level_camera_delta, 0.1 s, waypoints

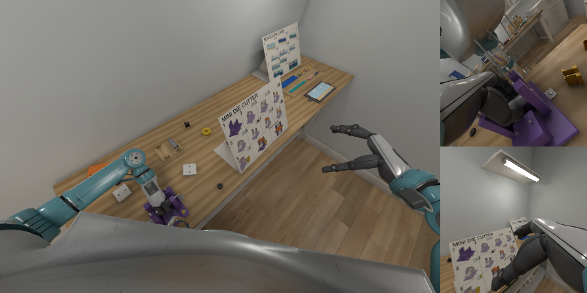R 294 343 235, -58 64 50, 35 -35 87, 96, tips 15 -12 123, 21 106 124, 4 106 125. L -224 640 165, 8 99 -10, -66 13 74, 23, tips 15 -30 123, 23 -68 125, 6 -67 124. Base. Camera 1552, 0 82 58, 100 0 0

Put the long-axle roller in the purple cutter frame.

R500500500 L500500500500500500509t500507501i500498500m500496502 B500500500
